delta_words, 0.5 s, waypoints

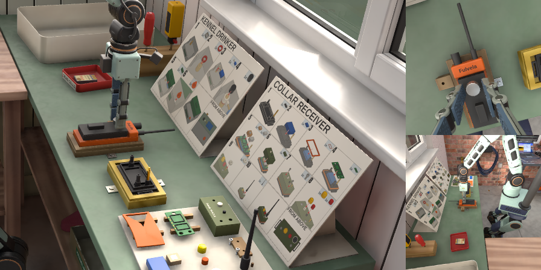R -107 795 1474, 0 100 0, 37 0 -93, 34. Base. Camera 1697, 6 49 87, 99 -13 0

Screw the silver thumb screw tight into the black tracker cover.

R up 1 ccw 62 B500500500
